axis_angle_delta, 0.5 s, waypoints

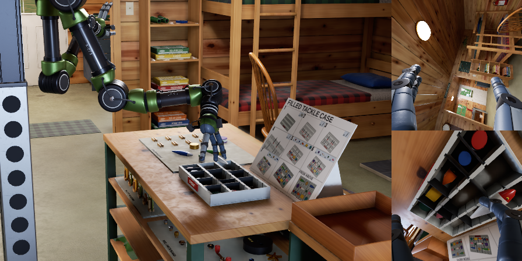R 505 -499 94, 5 -27 -96, 68 72 -17, 126, tips 0 -104 126, 12 49 146, -12 76 146. L 410 586 478, 64 71 29, 19 22 -96, 126, tips 0 75 145, 12 -74 147, -12 -74 147. Base. Camera -249 -2288 718, 35 90 -26, 93 -36 1

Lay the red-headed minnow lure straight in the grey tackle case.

right position: -2.9 -4.7 -1.1; rotation: 0.00 0.01 -1.00 9.2; thumb: 0.0 0.1 0.0; index: 0.0 0.6 -0.1; middle: 0.0 -0.7 0.3
left rotation: 0.12 -0.94 0.32 0.1; index: 0.0 0.0 0.0; middle: 0.0 0.0 0.0
base: 0.1 0.1 0.0
